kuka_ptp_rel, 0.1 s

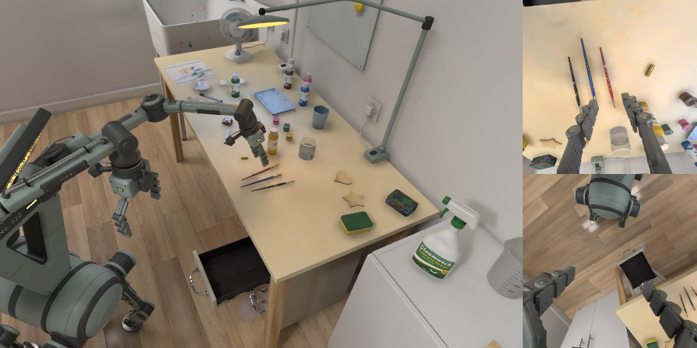R joints 139 4 -106 70 140 -98 63, 476 72 602, 0 0 -100, 0 100 0, 116. L joints 109 65 -96 69 -101 92 -127, 613 586 415, 19 24 -95, -79 62 0, 46. Torso joints 182. Camera 913 -381 1319, -21 68 -70, 94 33 5

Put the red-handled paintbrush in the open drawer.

R: PTP_REL {A1 -0.05, A2 -0.08, A3 -0.02, A4 -0.11, A5 -0.01, A6 -0.03, A7 -0.04}
L: PTP_REL {A1 -1.02, A2 -0.27, A3 -0.12, A4 -1.14, A5 0.04, A6 -1.22, A7 -0.60}
L: GRIP(28.4)
